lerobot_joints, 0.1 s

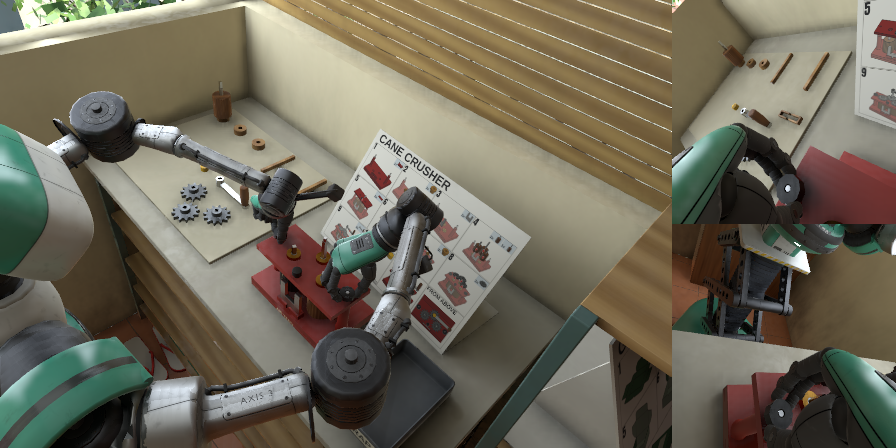R joints 108 40 -93 64 129 -107 -109, 532 -219 136, 0 1 -100, -76 65 1, 21, tips 16 28 124, 24 64 125, 6 64 126, -10 42 56, -22 42 51. L joints 118 4 -102 79 78 -104 125, 553 -13 136, 0 0 -100, -58 -81 1, 21, tips 14 -28 124, 23 -65 125, 7 -63 125, -10 -42 56, -22 -42 51. Torso joints 179. Base. Camera 47 -529 846, 59 43 -68, 66 -75 9
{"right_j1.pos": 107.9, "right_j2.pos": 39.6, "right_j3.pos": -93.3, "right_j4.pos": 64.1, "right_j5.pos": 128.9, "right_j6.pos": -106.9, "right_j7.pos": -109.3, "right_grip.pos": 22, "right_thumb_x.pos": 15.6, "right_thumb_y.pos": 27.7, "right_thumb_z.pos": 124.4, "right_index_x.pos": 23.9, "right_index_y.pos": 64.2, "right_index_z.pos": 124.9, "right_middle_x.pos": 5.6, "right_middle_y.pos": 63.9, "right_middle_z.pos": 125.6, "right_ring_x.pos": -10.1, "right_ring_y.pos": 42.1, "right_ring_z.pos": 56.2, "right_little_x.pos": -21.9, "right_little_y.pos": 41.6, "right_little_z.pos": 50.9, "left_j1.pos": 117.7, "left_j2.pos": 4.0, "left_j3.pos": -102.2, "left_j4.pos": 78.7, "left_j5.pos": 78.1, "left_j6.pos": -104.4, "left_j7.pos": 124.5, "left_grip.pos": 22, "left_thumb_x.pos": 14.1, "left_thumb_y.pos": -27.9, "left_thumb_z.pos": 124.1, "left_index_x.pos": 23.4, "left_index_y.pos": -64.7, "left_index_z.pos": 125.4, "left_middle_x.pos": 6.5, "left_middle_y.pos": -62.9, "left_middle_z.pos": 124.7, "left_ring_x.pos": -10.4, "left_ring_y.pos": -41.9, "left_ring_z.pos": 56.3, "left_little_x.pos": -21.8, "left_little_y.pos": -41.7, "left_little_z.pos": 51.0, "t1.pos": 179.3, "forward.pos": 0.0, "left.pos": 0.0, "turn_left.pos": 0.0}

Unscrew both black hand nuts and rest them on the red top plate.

{"right_j1.pos": 108.5, "right_j2.pos": 34.7, "right_j3.pos": -95.1, "right_j4.pos": 60.0, "right_j5.pos": 126.6, "right_j6.pos": -113.9, "right_j7.pos": -121.5, "right_grip.pos": 7, "right_thumb_x.pos": 15.9, "right_thumb_y.pos": 42.8, "right_thumb_z.pos": 120.6, "right_index_x.pos": 22.9, "right_index_y.pos": 58.5, "right_index_z.pos": 123.5, "right_middle_x.pos": 5.7, "right_middle_y.pos": 56.1, "right_middle_z.pos": 122.7, "right_ring_x.pos": -10.5, "right_ring_y.pos": 41.6, "right_ring_z.pos": 56.8, "right_little_x.pos": -21.5, "right_little_y.pos": 41.7, "right_little_z.pos": 51.1, "left_j1.pos": 115.9, "left_j2.pos": -1.2, "left_j3.pos": -101.6, "left_j4.pos": 69.3, "left_j5.pos": 81.1, "left_j6.pos": -111.2, "left_j7.pos": 133.3, "left_grip.pos": 6, "left_thumb_x.pos": 17.8, "left_thumb_y.pos": -41.2, "left_thumb_z.pos": 120.7, "left_index_x.pos": 22.1, "left_index_y.pos": -57.0, "left_index_z.pos": 123.3, "left_middle_x.pos": 5.9, "left_middle_y.pos": -58.5, "left_middle_z.pos": 122.6, "left_ring_x.pos": -10.2, "left_ring_y.pos": -41.7, "left_ring_z.pos": 56.4, "left_little_x.pos": -21.4, "left_little_y.pos": -41.7, "left_little_z.pos": 50.8, "t1.pos": 180.4, "forward.pos": 0.1, "left.pos": 0.0, "turn_left.pos": 0.0}
